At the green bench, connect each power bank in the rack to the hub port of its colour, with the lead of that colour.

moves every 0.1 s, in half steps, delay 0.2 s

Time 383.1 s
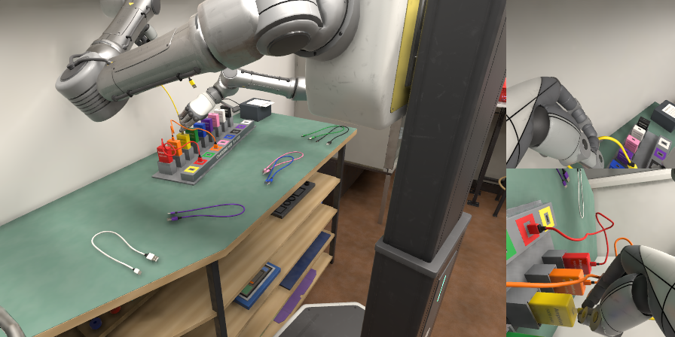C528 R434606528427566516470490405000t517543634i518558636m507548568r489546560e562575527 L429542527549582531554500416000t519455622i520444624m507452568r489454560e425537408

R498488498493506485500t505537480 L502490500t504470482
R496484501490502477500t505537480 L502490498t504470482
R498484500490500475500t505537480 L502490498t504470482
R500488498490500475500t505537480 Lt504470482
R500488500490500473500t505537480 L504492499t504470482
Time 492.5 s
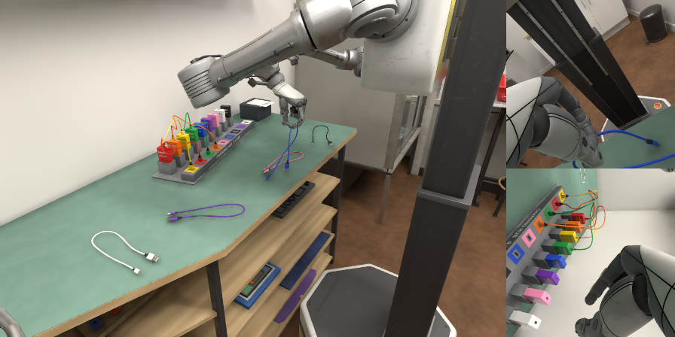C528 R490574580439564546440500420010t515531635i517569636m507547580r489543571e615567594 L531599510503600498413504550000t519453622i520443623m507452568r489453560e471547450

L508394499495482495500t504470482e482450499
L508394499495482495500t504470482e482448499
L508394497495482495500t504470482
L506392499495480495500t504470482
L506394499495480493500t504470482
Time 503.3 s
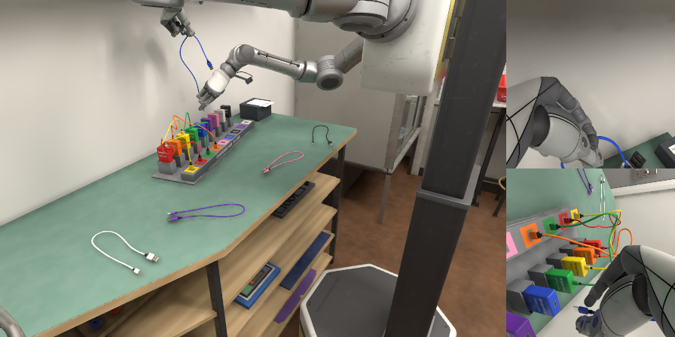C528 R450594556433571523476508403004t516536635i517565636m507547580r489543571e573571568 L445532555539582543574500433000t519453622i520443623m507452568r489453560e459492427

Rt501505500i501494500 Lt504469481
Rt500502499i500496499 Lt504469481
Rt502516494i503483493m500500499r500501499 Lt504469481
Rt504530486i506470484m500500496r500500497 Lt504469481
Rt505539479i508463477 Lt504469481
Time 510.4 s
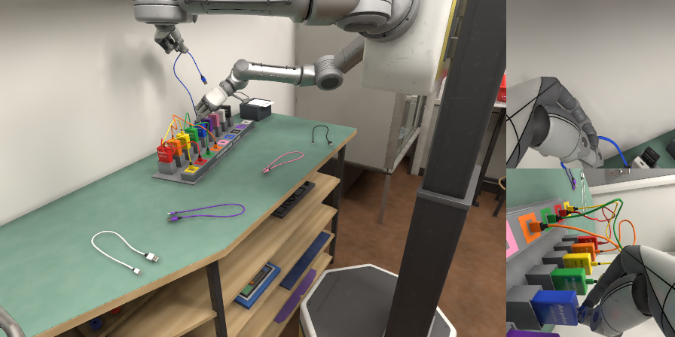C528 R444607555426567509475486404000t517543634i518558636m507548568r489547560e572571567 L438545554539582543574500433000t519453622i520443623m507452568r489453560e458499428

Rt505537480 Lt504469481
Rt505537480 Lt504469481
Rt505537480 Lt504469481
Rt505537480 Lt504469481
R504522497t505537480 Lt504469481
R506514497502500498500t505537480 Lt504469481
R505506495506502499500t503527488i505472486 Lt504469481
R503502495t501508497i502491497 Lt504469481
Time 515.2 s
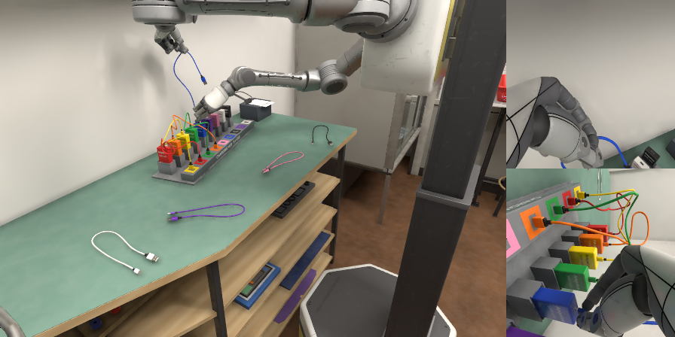C528 R445607555429564529462500407000t517539635i517559636m507547580r489543571e576575566 L438545554539582543574500433000t519453622i520443623m507452568r489453560e458499428

Rt503529487i505470485m500500496r500500497 Lt504469481
Rt505538480i508461477 Lt504469481
Rt505536480m500500497r500500497 Lt504469481
Rt505536480m500500497r500500497 Lt504469481
Rt504536481m500500497r500500497 Lt504469481
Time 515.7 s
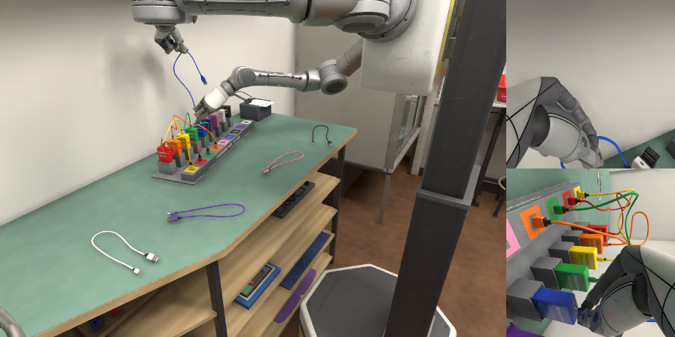C528 R445607555429564529462500407000t517542634i518557636m507547577r489543568e576575566 L438545554539582543574500433000t519453622i520443623m507452568r489453560e458499428

Rt504535482m500500497r500501497 Lt504469481
Rt504535482i508461477m500500497r500501497 Lt504469481
Rt504535481m500500497r500501497 Lt504469481
R502498502498498498500t504535482m500500497r500501497 Lt504469481
R501500504497492492500t504535482m500500497 Lt504469481
R501504504497490492500t504535482m500501498r500501499 Lt504469481
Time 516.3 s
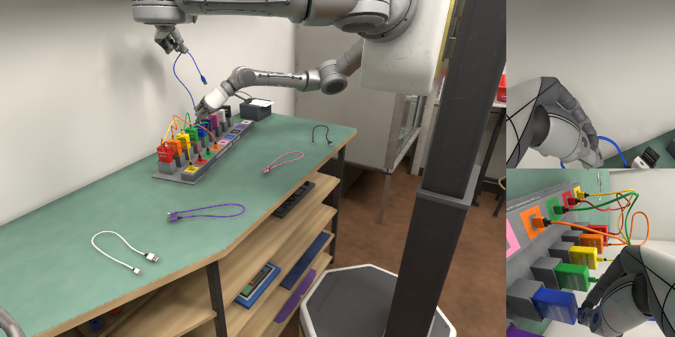C528 R445607555429564529462500407000t517542634i518557636m507547571r489544563e576575566 L438545554539582543574500433000t519453622i520443623m507452568r489453560e458499428

R503508504495494495500t504535482m500501498r500502499 Lt504469481
R505510503t504535482 Lt504469481
R503512504498498498500t504535482 Lt504469481
R503516504498498498500t504535482 Lt504469481
R505518503t504535482 Lt504469481
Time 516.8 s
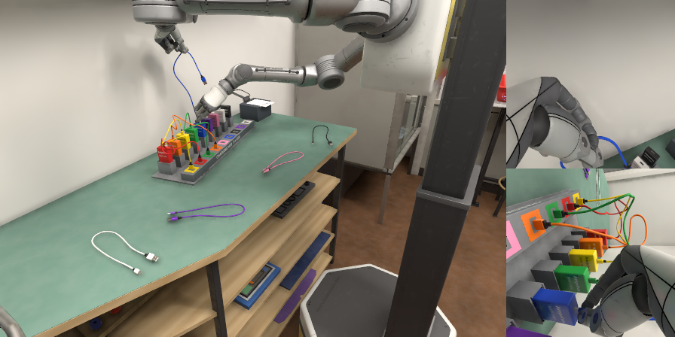C528 R444607555430568523468499405000t517542634i518557636m507548568r489547560e573571569 L438545554539582543574500433000t519453622i520443623m507452568r489453560e458499428

R505522503497500496500t504535482 Lt504469481
R503524504495498497500t504535482 Lt504469481
R505524503t504536481 Lt504469481
Rt504536481 Lt504469481
Rt504535481 Lt504469481
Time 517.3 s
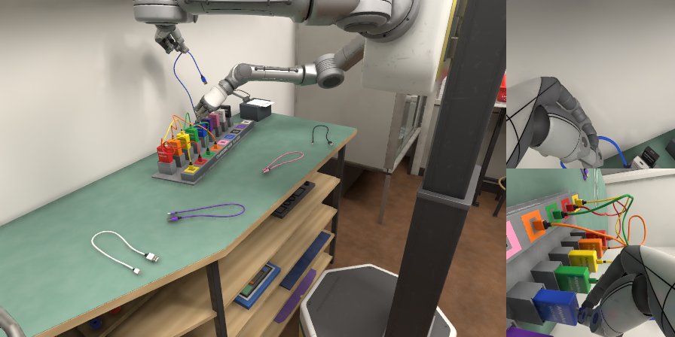C528 R444607555430568521469497405000t517542634i518557636m507548568r489547560e572570569 L438545554539582543574500433000t519453622i520443623m507452568r489453560e458499428

Rt504535481 Lt504469481
Rt504535482 Lt504469481
Rt504535482 Lt504469481
Rt504535482 Lt504469481
Rt504535482 L498500502t504469481
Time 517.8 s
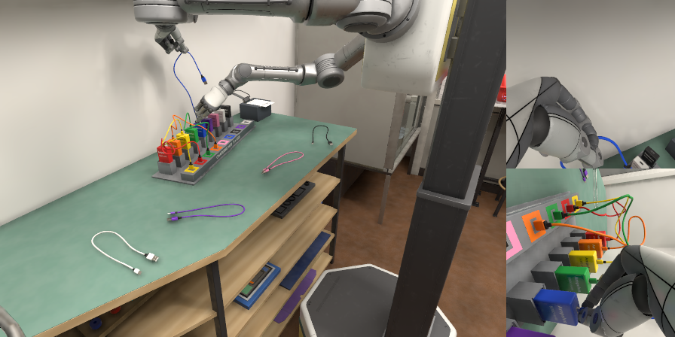C528 R444607555429568520470496405000t517543633i518558636m507548568r489547560e572570569 L438545554539582543574500433000t519453622i520443623m507452568r489453560e458499428

Rt504535482 Lt504469481
Rt504535482 Lt504469481
Rt504535482 Lt504469481
Rt504535482 Lt504469481
R504520501t504535482 Lt504469481
R504510499504504497500t504535482 Lt504469481
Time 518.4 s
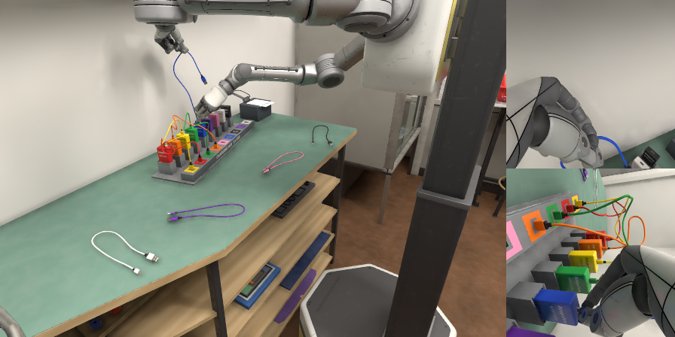C528 R444607555430568520470496405000t517543633i518558636m507548568r489547560e572570569 L438545554539582543574500433000t519453622i520443623m507452568r489453560e458499428

R504502497506504499500t504535482 Lt504469481
R504504497504502499500t504535482 Lt504469481
R506508499t504535481 Lt504469481
R506512501498500498500t504535481 Lt504469481
R504514501496500499500t504535481 Lt504469481
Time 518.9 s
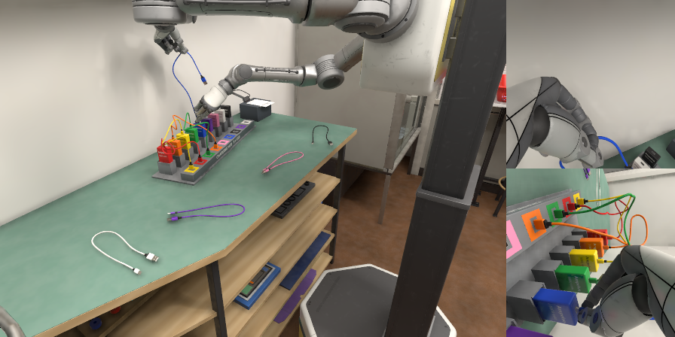C528 R444607555430568523468499405000t517543633i518558636m507548568r489547560e573571569 L437545554539582543574500433000t519453622i520443623m507452568r489453560e458499428

R507518503496502503500t504535482 Lt504469481
R507520503495502505500t504535482 Lt504469481
R503522504497498494500t504535482 Lt504469481
R500524502501492484500t504535482 Lt504469481
R502524502501496492500t504535482 Lt504469481
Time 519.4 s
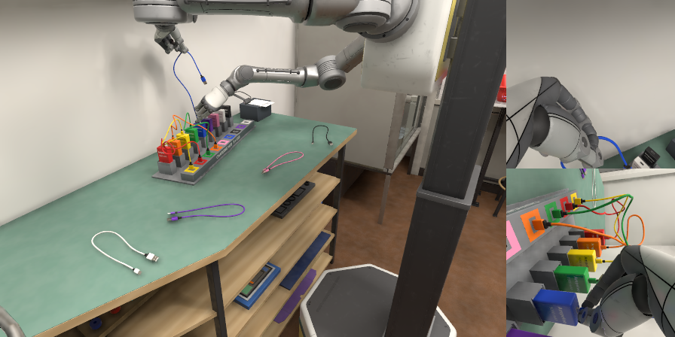C528 R445608555428567521468495406000t517543633i518558636m507548568r489547560e574572569 L438545554539582543574500433000t519453622i520443623m507452568r489453560e458499428

R504526501498504500500t504535482 Lt504469481
Rt504535482 L500500502t504469481
R502524502498502498500t504535482 Lt504469481
Rt504535482 Lt504469481
Rt504535482 Lt504469481
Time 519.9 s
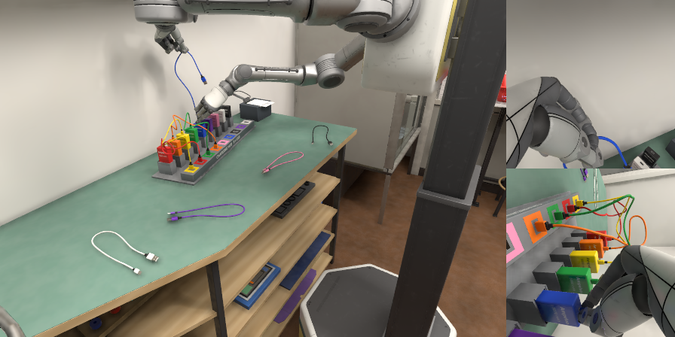C528 R445608555430568520469496405000t517543633i518558636m507548568r489547560e573570569 L438545554539582543574500433000t519453622i520443623m507452568r489453560e458499429

Rt504535482 Lt504469481
Rt504535482 Lt504469481
Rt504535482 Lt504469481
Rt504535482 L498502500t504469481
Rt504535482 Lt504469481
R502524502t504535482 Lt504469481
Rt504535482 L500500502t504469481
Rt504535482 Lt504469481
